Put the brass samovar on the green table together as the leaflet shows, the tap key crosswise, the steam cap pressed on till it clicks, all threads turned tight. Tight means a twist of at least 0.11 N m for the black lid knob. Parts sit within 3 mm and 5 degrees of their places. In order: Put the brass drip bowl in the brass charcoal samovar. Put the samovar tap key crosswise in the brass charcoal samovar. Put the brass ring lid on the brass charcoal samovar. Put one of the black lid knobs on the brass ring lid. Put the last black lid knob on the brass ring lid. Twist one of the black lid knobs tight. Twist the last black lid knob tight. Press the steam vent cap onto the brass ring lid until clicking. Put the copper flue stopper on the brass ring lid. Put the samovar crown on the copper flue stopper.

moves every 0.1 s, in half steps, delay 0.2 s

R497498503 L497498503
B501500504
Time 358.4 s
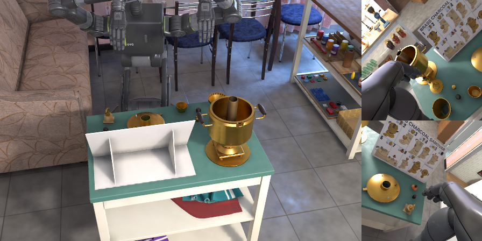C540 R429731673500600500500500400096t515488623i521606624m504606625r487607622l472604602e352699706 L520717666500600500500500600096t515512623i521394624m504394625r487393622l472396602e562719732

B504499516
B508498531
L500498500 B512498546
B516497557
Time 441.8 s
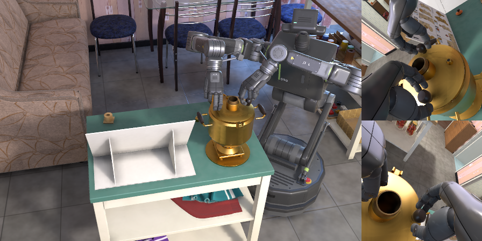C540 R533749575500600501508501400028t515525624i524569625m506568625r490540557l478541552e516730669 L567748582499600500582500557029t516476625i524431625m506431625r491460560l478460554e661712568

R504496502497390500500t500505500i500497500m500495500 L503496503500390500500t500494500i500505500m500505500
R506498501498396501500 L504498502502396499500m500505500e418494567
R504498499500420500500i500497500m500499500 L504498502502422499500t500498500i499500500m500501500l500500501
Ri500501500m500499499 Lt500494498i499501499m500502499r500500499
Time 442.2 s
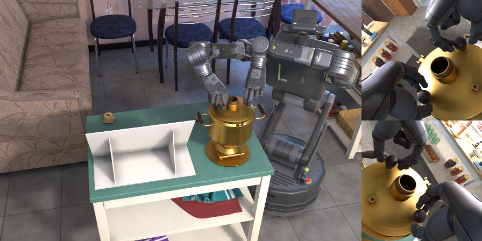C540 R533749575501600500578500437026t515526624i524568625m506567625r490540565l479539559e521735655 L566748582499600500515501599026t515473625i524432625m506433625r490460565l479461559e647704582

R504496502500512503500t500508498i500498500m500496499r500500498l500501499e492496512 L504498502500510500500t501487496i499504499m500505498r500500497l500500498
R503498503500558503500t501516495i499495498m500493497r500500497l500500497 L504498502500556500500l501500497
R503498503501590502500t502520494i499492498m500492497r500500497l501500497 L503498500500588500500t501487496i500505499m500506498r500500497
R503498500500608500500t502517494m500491496r500500497l501500497e450504590 L503498500500608500500t501486496i500505498r500500497l501499497e572518434
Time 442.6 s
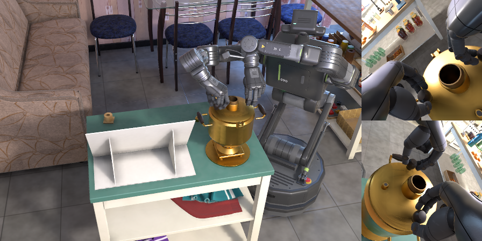C540 R533749574501600500594499467023t515528625i524566625m506565625r490540566l479539560e527733647 L566748582499600500482500598021t515471624i523434625m506435625r490460566l479461559e640703588

R503496500500612500500t502517494i499493498m500490496r500500497l501501497 L503496500500612500500
R504496502498614501500r500500497 L503496500500614500500t501485495i499505498m500507497r500500497l500500498
R503496500498612501500i499493498m499490497r500500497l500500498 L503496500501612502500t500484495i499506499m499508497r500499497l500500498e555558437
R503496500498612501500r500500497l500500498 L503496500501612502500l500500498
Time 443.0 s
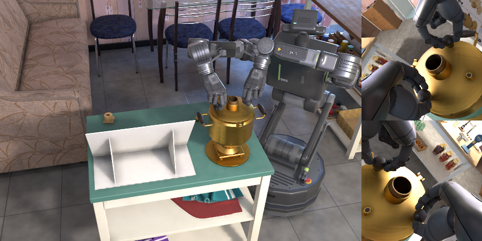C540 R533749575500600501547501412018t515531624i524565625m507564624r490540562l479539556e517733664 L567748582500600500553500585019t516469624i524436624m506436625r490460561l479460555e655707575

R503496500498610501500e520448496 L501496502501610502500r500499497l500499498
R503496500500610500500 L500498500501610502500
R501496502500598500500t502516495r499501498l500501499 L502496499500598503500t499487496m501506498r500499498l500499499
R501496502500568503500 L502496499500566503500t499488497i499505499l500499499
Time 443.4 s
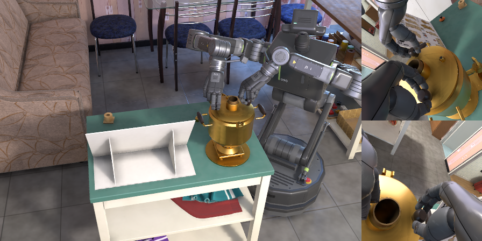C540 R534749575501600501470501405018t515531624i524564624m506564625r491540558l479540553e518725669 L567748582501600500598499521018t516469624i524436625m505436625r490459558l478460553e663720563

R501496502500534503500t501510497i499496499m500494498r500501499 L501496502501532502500t499492498i499503499m500504499
R501496502500506500500t500503500i500499500m500499500r501499501l500499501 L500496503502506499500t500498500i500501500m499501500r500500501l500501500e497496503
R501496502500482500500t499500500i500501500m500501500 L500498503502482499500t500501500i500499500m499500500r500501501l500501501e505486503
R501496502502444499500t499499500i500501500m500502500 L501498502500444500500m500499500
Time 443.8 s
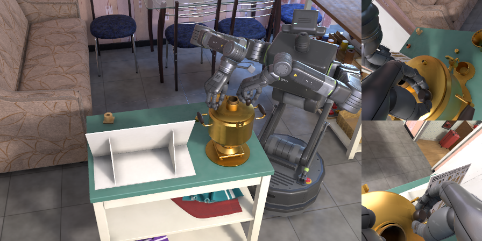C540 R534749574500600500428500431018t516531624i524564624m506564625r490541557l479541552e523719664 L567748582499600500596501472019t516469624i524436625m506436625r490459556l478459551e661729560

R503498503502412499500t499499500i500502500m500502500 L503498503500412500500t500501500i500498500m500498500
R500500503500396500500t500498500i500503500m500502500e470546527 L503498503500396500500t500501500i500497500m500497500e506432529
R501498502497390500500m500502500 L500498503500390500500t500503499i500497499m500497499
R501496502499390498500 L501498502500390500500t500503500i500498500r500500502l501500502e465428555
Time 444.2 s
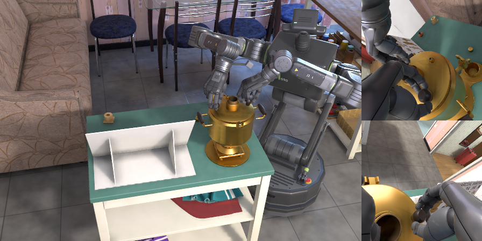C540 R534749575501600501456501410022t515529624i524567625m506567625r491540558l478540553e519723668 L567748582500600500600500506023t516472625i524434625m505434625r490459557l478460552e664722562

R500498500499390498500t500497500m500502500r499500503l501500502 L503496500500390500500t500503500m500498500l501501503
R503498500499388498500l500500502 L503496500500388500500t499502500r500499504l501501504
R504498499499384498500t500497500r500499503e531514421 L503498500500384500500i500499500m501499501r500500504l500501504e418464574
R504498499500390500500i500501501r500501504l500500502 L503498500500390500500r500500504l500500504
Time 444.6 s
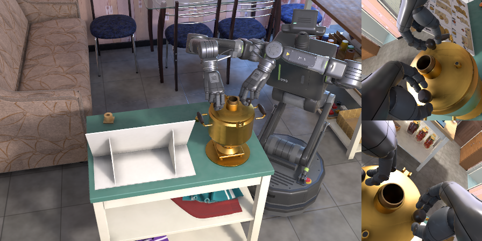C540 R533749575500600501532501405027t515527624i524569625m506569625r491539559l479540553e516732667 L566748582500600500566500575029t516475624i524431625m505431625r490460559l478460554e658708572

R503496500498398501500r500501504 L504496502500398500500l500500502
R507498502498424501500m501500500l500500502 L504498505500426500500r500500502l501500502
R507498502500464500500r500500502l500500502 L504498505502464499500r500500502
hold
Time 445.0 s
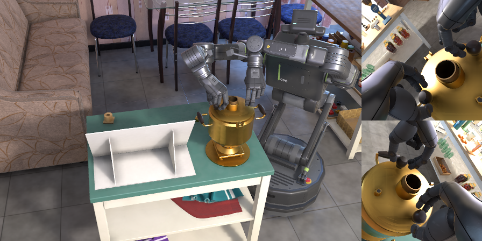C540 R533749574501600500590500455030t515524624i524570626m506570625r490540564l478540556e525733649 L566748581499600500494500600031t515476624i524430625m506430626r490459564l478461558e642703586

Rl500500502 L503498503500500500500
hold
Ri500498500m500499500l501499501 Lm500501499
R503498500500504503500t500504500i500494500m500495500 L503500500499504498500t500496500i500504500m500506499
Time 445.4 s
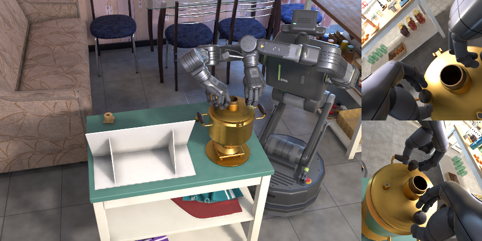C540 R534749575501600500595499470030t515524624i524570626m507570625r490540566l478540558e529732645 L567748582499600500478500598031t515476624i524430625m506430626r490459566l479461560e639704589

R502498499500508503500 L503502500500508497500m500505500e503498500
R500498500500532503500t500504500m500496500 L503502500502530499500i500504500
R501498502500566503500t500501500i500498500m500499500e452508565 L503498500500564500500t500499500i499500500m500499500
R503498503498594501500t501508498i499495498m499496498r500501499l500501499 L504498499500594500500t500495499i500502500m500502499r500500499l500500499
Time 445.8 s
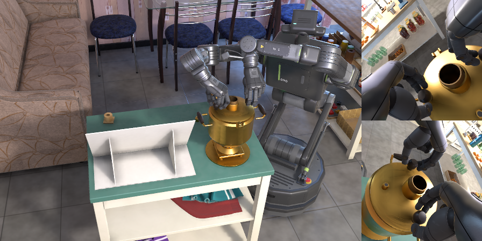C540 R533749574500600500595500468023t515527624i524565626m507566625r490540566l479539559e529732645 L566749582500600500481500598024t515473624i524433625m506435625r490459566l479461560e639704589

R504496502498610501500t501515496i499491497m499493497r500500497l500500497 L504496499500610500500t501490497i499504499m500505498r500500497l500500497
R503498500497612500500t501516495i499491497m499492497l501500497e468488578 L504500499501612502500t501489497i500505499e576538425
R503498500497614500500i499491498m500492497r500500497l501500497 L502498499501614502500t500488497i499505498m500505498r500500497l501500497
R503498500497610500500r500500497 L503498500501610502500t500486496i499506498m500506498r500500497l501499497
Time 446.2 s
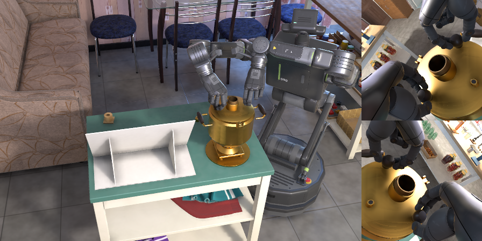C540 R533749574498600501560502420019t515530624i524563625m506564625r490540565l479539558e519733661 L567749582501600500539500592020t516470624i523435625m506436625r490459564l479461558e651705578

R503496500497612500500t502513497l500500498e510456515 L503498500503612500500t500484495i499507498m499507497e538570446
R503496500497610500500t502511497i498493498m500494498r500500497l500500498 L503498500503610500500r500500497l500500498
R501498502498610501500t502509498i498495498m500495499l500500498 L503498500501608502500t500484495i499509498m500509497l500500498
R501496502498592501500t501507498i499496498m500496499r499501497l500501498e534460462 L502498499501592502500r500499497l500500498
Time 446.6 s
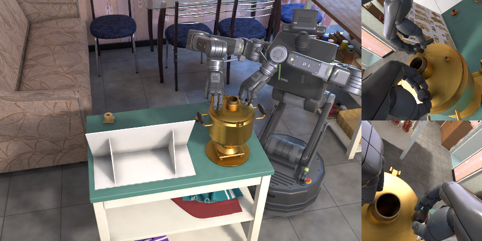C540 R534749574499600501484501401018t515530624i524562625m506564625r491540561l479539555e517726670 L567749582501600500594499535018t516469623i523435625m506436624r490459561l479460555e663716565

R501496502498560501500t501505499i499496499m500497499 L501498502501560502500
Rt500503499i500498499m500499499r500500499 L501498502498526501500t500491498i499505499m500505499r500500499
R501496502500502500500t500501500i500499500m500499500r501499501l500499501 L501498502498502501500t500499500i500500499m499500500r500501501l500500501
R501498502502474499500t501500500i500501500m500501500 L501498502499474498500t500501500i500499500m499499500
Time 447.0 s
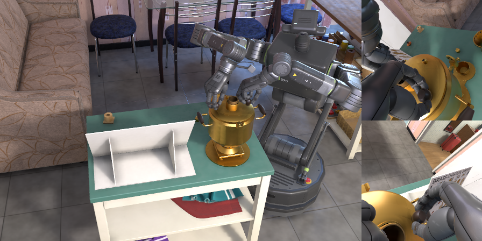C540 R533749574499600500429499430019t515529624i524563625m506564625r490540558l479540552e523718664 L567749582500600500596500473018t516469624i524436625m506437625r491459557l479460552e660728561

R501498502502438499500t500499500i500502500m500501500r500500501e476526527 L503498500499436498500i500498500m500498500r500500501e520458509
R503498503502408499500t500498500i500502500m500502500 L501498502500408500500t500501499i500498500m500498499
R503498503500394500500t499498500i500503500m500503500 L501498502500394500500t500502500i500497500m500497500
R500498500499390498500t500497500i499503500m500504500e479548506 L501498502500390500500m500497500e483426545
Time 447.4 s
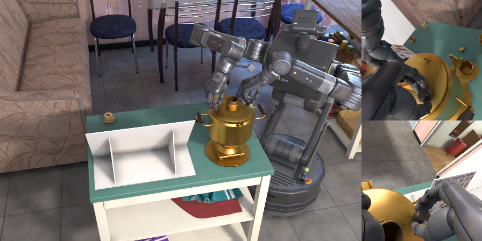C540 R533749574499600501443500418022t516528624i524564625m506565625r491540559l479539553e521720667 L567749582501600500600499491022t516471624i524434625m506436625r491460558l479460553e662725561

R500498500499390498500t500498500i500504500r500500501l500500501 L501498502498390501500i500499500m500498500
R503496500499388498500i500503500r500500502l500500502 L501496502498388501500
R504500499500384500500t500499500 L501498502500384500500e423452573
R504498499500384500500t500504500i500495500m500496500r499501506l501500505 L501498502499386498500t500497501i500502501m501503501r499500507l500501506
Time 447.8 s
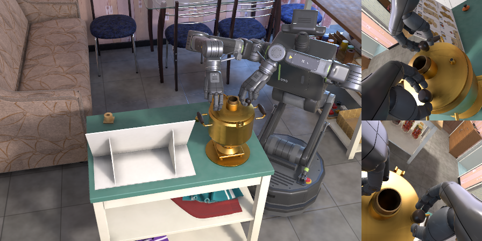C540 R533749574499600501516501401029t515525624i524568625m506569625r491540559l478539554e517729669 L567749582500600500578500563027t515473624i524431625m506432625r491459559l479460553e660710570

R503498500500390500500m500495500 L504498502499390498500t500500501i500503501
R504498502502400499500t500504500i500495500m500495500 L504498502499400498500i500504500m500504500e421498567
R506498501501438502500i500498500m500498500r500500501l500500501 L504498502500438500500t500494498i500501499m500500499
R506496501501484502500t500508498i499495498m500496498r500500499l500500499 L503496503500484500500t501488496i499503498m500502498r500500498l501499498
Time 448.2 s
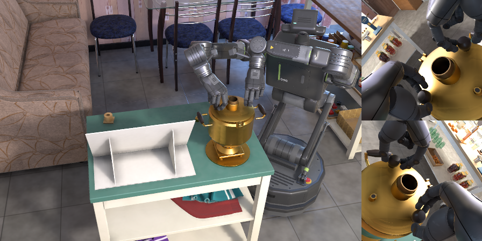C540 R533749574499600500583500444024t515527624i524566626m506566625r490540565l479539558e523733653 L566749582500600500508500600025t515474625i524433626m507434625r490460564l479461558e645703584

R503496503500536503500t501516496i499493498m500494497r500500497l500500497e472500538 L504496502500536500500t501484495i499504498m500504498r500500497
R503498503500576503500t501517495i499493498m500493497 L504498502500574500500t502482494i499507498m499507497l501500497
R503496503498600501500t502517495i499492498m499492497r500500497l501501497 L503498500500600500500t501483495r500500497l501500498
R503496500498612501500t502514496r500500497e457494587 L503496500500612500500m500508497l500500498e577526427
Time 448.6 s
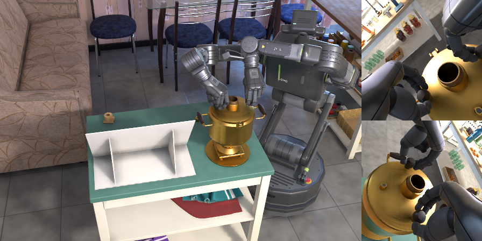C540 R533749574499600500591501458019t515530624i524564625m506564625r490540564l479539558e526732648 L566749582500600500491500600020t515470624i523436624m506435624r490459564l479460558e641703588

R503496500497614500500t502512497m500493498l501501498 L503496500500614500500i499507498r500500497l500500498
R503496500497614500500t502509497i499494498m500495498r500500497l500500498 L503496500503612500500t501483495m500507498l500500498e564552433
R503498500497612500500t502508498i499496499m500496499l500500498 L502498499503612500500r500499497l500499498
R503496500498612501500t501506498i499497499m500497499r500501497l500500498e516450507 L503496500501612502500
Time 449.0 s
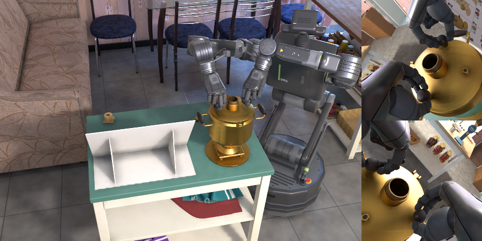C540 R533749574499600501537501407018t515530624i524563625m506564625r490540561l479540555e517731666 L567749582501600499562500579018t516469624i523436624m506436624r490460561l479460555e657707574

R503496500498608501500l500501498 L502498499501610502500r500499498l500499498
R503496500498606501500t501506499 L500498500501608502500
R501496502498582501500t502508498i499496499r500501499l500501499e532464466 L500498500501582502500
R501496502498550501500m500496499 L501496502501550502500t499486496i499506499m500506498r500499499l500499499
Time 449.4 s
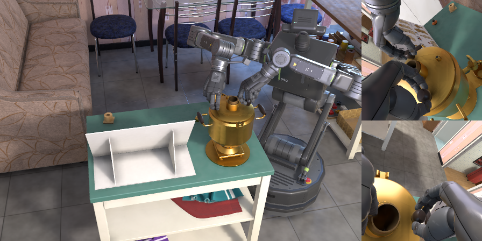C540 R533749574499600501459500409019t515529624i524564625m506564625r490541558l479540552e519722669 L567749582501600499599499511018t516469624i523436624m506436624r490459558l478459553e663720563

R501496502500518500500t501504499i500498499m500498499 L500496503503518500500t499493498i500503499m500502499
R501496502500496500500t499500500i500501500m500501500r500499500 L500498503503496500500t500501500i500500499m500499500r500500501l500500501
R501496502500462500500t500499500 L501498502500462500500t500501500i500499500r500501501l500501501e512472506
R501498502502426499500t500498500i500502500m500502500 L501496502499428498500t500501500i500498500m500498500
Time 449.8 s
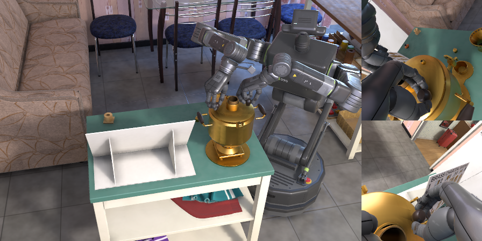C540 R533749574499600500427499432019t515529624i524564625m506564625r490542557l478541551e524717664 L567749582500600500596500471019t516469624i523436625m506436625r490458556l478458551e660728561

R503498503502402499500t500498500i500503500m500503500 L503496503500404500500t500501500i500498500m500498500
R501498502500392500500t500497500i500504500m500504500e474544519 L501500502500392500500t500502500i500497500m500497500
R500500500500390500500 L501500502500390500500i500498500m500498500
R501498502500388500500m500502500r500500503l501498502 L501496502498388501500t500503500r500500502l501500501
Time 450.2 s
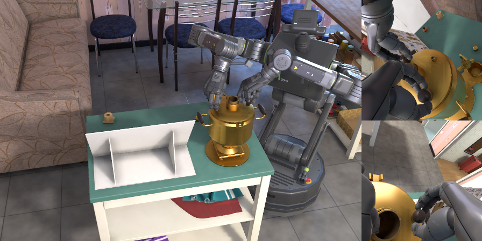C540 R534749574499600501464501407024t515527624i524566625m506566625r490541557l478541551e519723669 L567749582501600500599499515023t516472624i523434624m506434625r490459558l478459552e664720563

R503500500502390499500t500499500r500499504l500498505 L501498502498388501500m500499500r500501503l500500502e439444568
R503498497500386497500t500499500r499501505l500500504 L500498500500384500500t499502500i500500501r500502503l500500503
R503498500499386498500t500505500i500496500m500495500r500500507l500499506e537512413 L503498500499386498500t499496500i500502501m500504501r500501507l501502506
R504496502500392500500t500505500 L503496503499394498500i500503501m500504501r500500506e413502561
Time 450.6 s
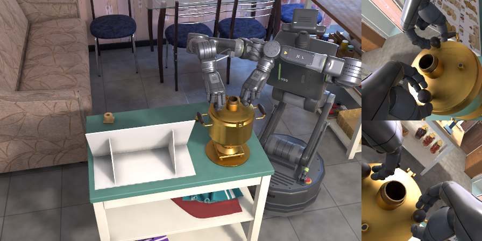C540 R533749574499600501541501409029t515525624i524569625m506569625r490540559l479540554e517731665 L566749582500600500558500581028t516474624i523432624m506432625r490459559l478459553e656706574

R507496502500410500500i500496500 L504496505499410498500t500501500i500504500m500504500
R506496501500450500500i499499500m500499500 L505500503502450499500t501497499i500501499m500500499r500499500l500500501
R503498500500500503500t501509497i499497499m500497498r500500498l501501498 L504500502502498499500t501490497i500503498m500502498r500499498l500499498
R501496502501548504500t501517495i499494498m500493497r500500497 L504498502500550500500t502480495i499508498m500507497r500500497l501500497
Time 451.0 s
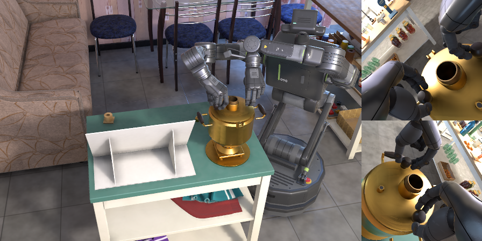C540 R533749574500600500589500455022t515528624i524566625m506566625r490540566l478539559e527731648 L566749582500600499494501600024t515473624i523434626m506435626r490460566l479461559e640704587

R503498503500584503500t501518495i499492498m500492497l501500497e445508581 L504498502500584500500t502480494i499508498m500508497r500500497l501499497
R504496502498604501500t501517495i499491498m499491497r500500497l500500497 L504498502500604500500t501482495i499508498m500508497r500500497l501499498
R504496502498614501500i499490497r500500497 L503498500502614499500r500500497l500500498
R503498500497614500500t502515495i499491497r500500497l500500498e479476569 L503498500503614500500t500483495r500500497l500500498e570546430
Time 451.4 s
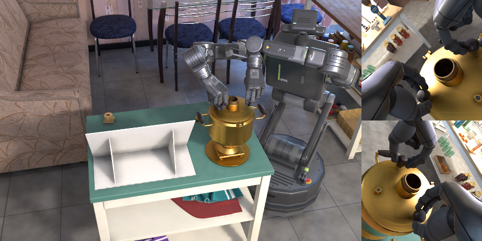C540 R533749574499600501580501440019t515531624i524565625m506564625r490540564l479539557e522732655 L566749582500600500512500599018t516469624i524436625m506436624r490460563l479461556e645704582

R503496500497612500500t502514496i499493498m500493498r500500497l501501498 L503498500501612502500r500500497l500500498
R503496500497610500500t502513496l501501498 L503498500501612502500t500484495r500499497l500499498
R503496500498610501500t501511497i499495499m500494498r499501497l500501498e520450502 L502498499501612502500t499485495i499507498l500499498
R503496500498610501500m500495498 L502498499501610502500t499486496m500507498r499499498l500499498
